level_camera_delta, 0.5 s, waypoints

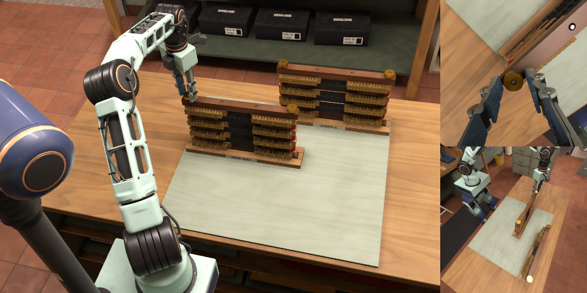R -219 1046 1123, 0 100 0, 72 0 -69, 38. Base. Camera 2131, -8 76 65, 99 11 0

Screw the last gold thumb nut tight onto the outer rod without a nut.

R500500500499373500501 B500500500
